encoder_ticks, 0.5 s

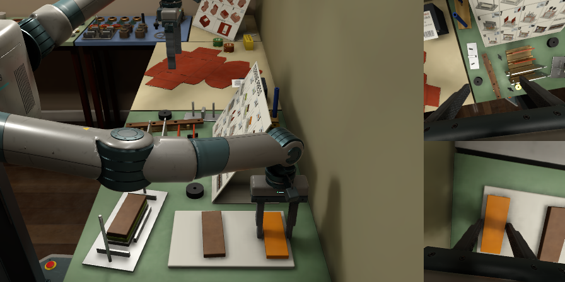R joints 86 13 -101 44 -84 79 -62, 800 -162 26, 0 0 -100, -100 -5 0, 63. L joints 121 62 -101 117 110 -98 55, 492 349 291, 0 0 -100, 0 -100 0, 128. Torso joints 725. Base. Camera 694 -874 758, -6 84 -54, 100 6 -1
3031,2196,901,2552,1087,2949,1345,63,3420,2751,903,3377,3301,931,2675,128,725,0,0,2048

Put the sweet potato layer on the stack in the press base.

3030,2198,904,2552,1089,2948,1343,56,3420,2751,903,3376,3301,931,2675,128,725,0,0,2048
